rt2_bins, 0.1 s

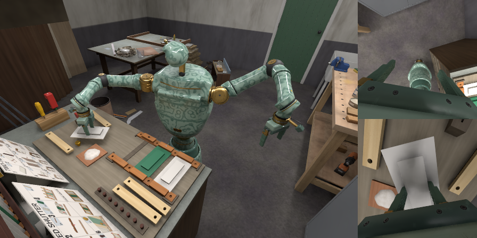R 433 -481 93, 1 -3 -100, -95 -30 0, 53. L 283 537 218, 0 0 -100, 70 -71 0, 110. Base. Camera 1039 313 827, -75 -26 -61, -34 94 1

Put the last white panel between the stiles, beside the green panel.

0 127 150 128 127 128 148 155 128 128 128 128 128 128 0 128 128 128
